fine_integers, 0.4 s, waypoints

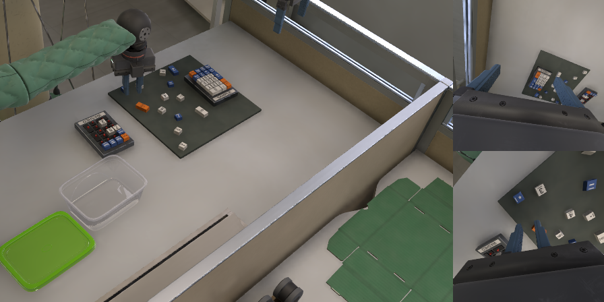R 551 -56 56, 0 0 -100, 50 87 0, 25. L 821 259 285, 0 0 -100, 0 -100 0, 110. Camera 1389 -927 1088, -35 60 -72, 78 61 13
55118,-5557,5626,-8052,-30326,49,2470,82111,25876,28516,-31409,-5,49,11000

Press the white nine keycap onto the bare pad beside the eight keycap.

52835,7882,4661,-12746,-28709,22,2470,82054,25938,28537,-31405,-5,21,11000
